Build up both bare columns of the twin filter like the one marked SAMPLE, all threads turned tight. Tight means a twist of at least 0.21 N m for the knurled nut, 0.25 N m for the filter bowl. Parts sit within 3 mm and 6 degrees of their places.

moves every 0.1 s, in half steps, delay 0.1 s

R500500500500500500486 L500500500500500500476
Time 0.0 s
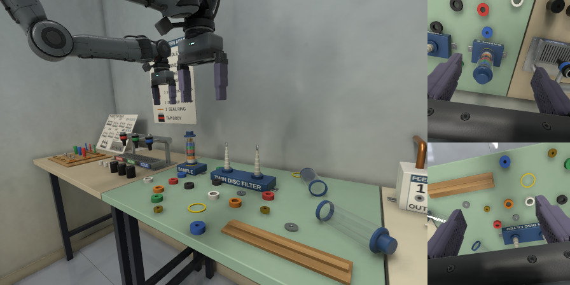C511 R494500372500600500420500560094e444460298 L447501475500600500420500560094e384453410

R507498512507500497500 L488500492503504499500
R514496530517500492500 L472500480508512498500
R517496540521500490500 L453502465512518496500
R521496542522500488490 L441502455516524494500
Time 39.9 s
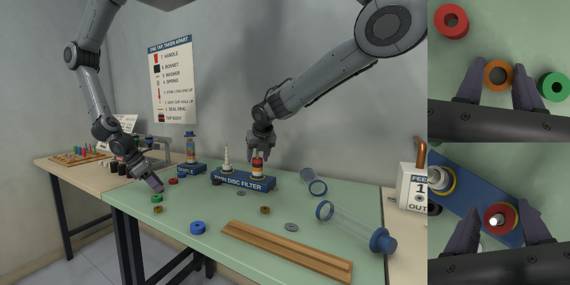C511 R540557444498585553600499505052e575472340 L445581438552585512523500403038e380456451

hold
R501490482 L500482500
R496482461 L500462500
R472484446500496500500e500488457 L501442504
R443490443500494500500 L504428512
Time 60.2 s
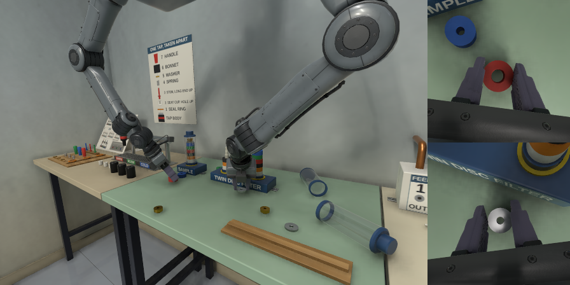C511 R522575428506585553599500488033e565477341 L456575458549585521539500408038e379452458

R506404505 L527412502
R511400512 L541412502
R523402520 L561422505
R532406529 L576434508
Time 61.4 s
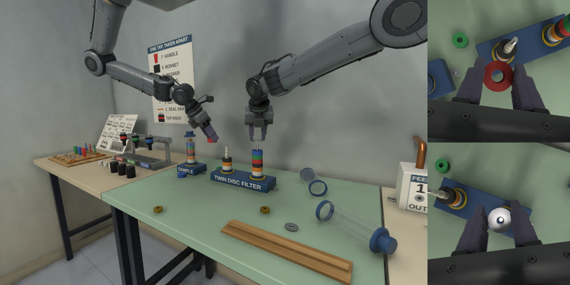C511 R540538444506585553599500488033e580469339 L504537462549585521539500408038e395460465

L551496505
L527514502
L508514501
hold
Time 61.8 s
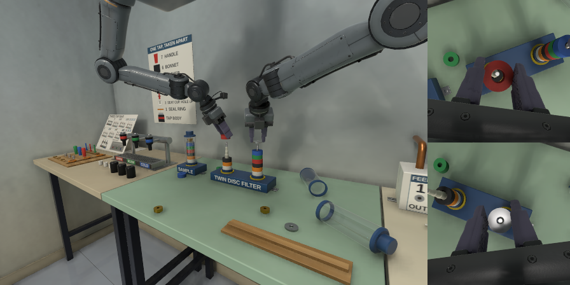C511 R540538444506585553599500488033e580469339 L514537463549585520539500408038e401464465

L500500500
hold
L500502500
R499506498501500502500 L500516500
R499510498502500503500 L500534500501500502500
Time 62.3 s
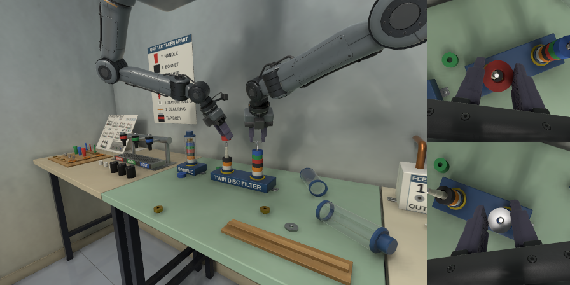C511 R540538444506585553599500488033e579469339 L514538463549585521539500408038e401465464

R502514499502500503500 L499554498e514516485
R502518499 L500564500e516518481
R500520500 L498558501
R498518501500500500513 L500544500500500500514
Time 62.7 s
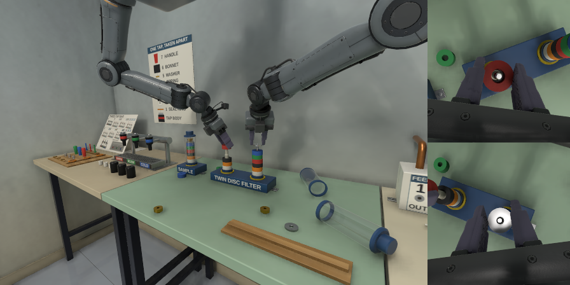C511 R540542444505584554599502488033e579469339 L514550463548585521539500408038e405468461

R500516500 L500532500
R500514500 L500524500
R500508500 L498512501
hold
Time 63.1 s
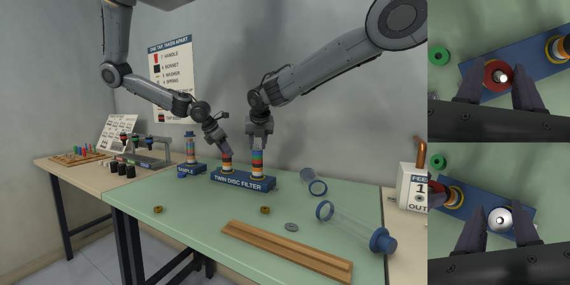C511 R540545444505584554599502488046e578470339 L514557463548585521539500408039e406469460

hold
hold
L500500500
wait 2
R498490484498502501494 L484492492
R498484464494506502500 L465482486
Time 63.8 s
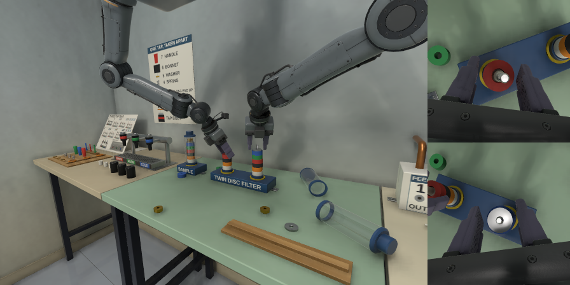C511 R540545444505584554599502488046e579469338 L513557463548585521539500408052e405469460

R495508444486512505500 L442474479500496500500
R493534430480518507500 L431468484500492500500
R493548420476522508500 L439480515500482500500
R495552419474524509500e468508464 L461500549500470500500
